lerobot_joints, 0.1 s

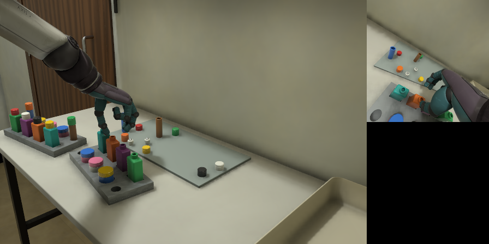R joints -16 9 -2 116 -42 28 65, 507 72 104, 2 1 -100, 96 -29 2, 37, tips 15 21 124, 23 73 126, 7 73 125, -10 41 61, -22 40 54. Torso joints 632. Base. Camera 32 -572 430, 70 61 -37, 66 -75 1
{"j1.pos": -16.4, "j2.pos": 8.7, "j3.pos": -1.6, "j4.pos": 116.0, "j5.pos": -41.9, "j6.pos": 27.8, "j7.pos": 64.8, "grip.pos": 38, "thumb_x.pos": 14.8, "thumb_y.pos": 21.1, "thumb_z.pos": 124.4, "index_x.pos": 23.3, "index_y.pos": 72.8, "index_z.pos": 125.8, "middle_x.pos": 6.8, "middle_y.pos": 72.6, "middle_z.pos": 125.4, "ring_x.pos": -9.8, "ring_y.pos": 40.6, "ring_z.pos": 60.6, "little_x.pos": -22.0, "little_y.pos": 39.9, "little_z.pos": 54.5, "t1.pos": 631.8, "forward.pos": 0.0, "left.pos": 0.0, "turn_left.pos": 0.0}

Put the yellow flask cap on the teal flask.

{"j1.pos": -14.4, "j2.pos": 14.6, "j3.pos": -1.7, "j4.pos": 105.0, "j5.pos": -36.7, "j6.pos": 33.7, "j7.pos": 61.0, "grip.pos": 38, "thumb_x.pos": 15.0, "thumb_y.pos": 20.6, "thumb_z.pos": 124.4, "index_x.pos": 23.2, "index_y.pos": 72.5, "index_z.pos": 125.8, "middle_x.pos": 6.8, "middle_y.pos": 72.7, "middle_z.pos": 125.3, "ring_x.pos": -9.8, "ring_y.pos": 40.1, "ring_z.pos": 65.0, "little_x.pos": -20.6, "little_y.pos": 39.6, "little_z.pos": 58.6, "t1.pos": 631.8, "forward.pos": 0.0, "left.pos": 0.2, "turn_left.pos": 0.0}
